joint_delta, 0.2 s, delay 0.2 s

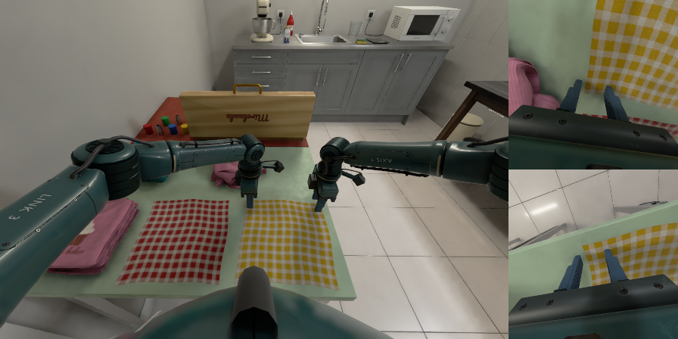R joints 85 36 -110 82 -91 66 -39, 510 -206 825, -1 1 -100, -100 7 1, 40. L joints 78 6 -102 61 86 -74 -37, 525 11 824, 0 0 -100, -100 7 0, 40. Torso joints 411. Base. Head 0 43. Camera 112 0 1344, 73 0 -68, 0 -100 0

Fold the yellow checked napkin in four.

R484492497485493487496500 L486491493481496513493500 B500500500
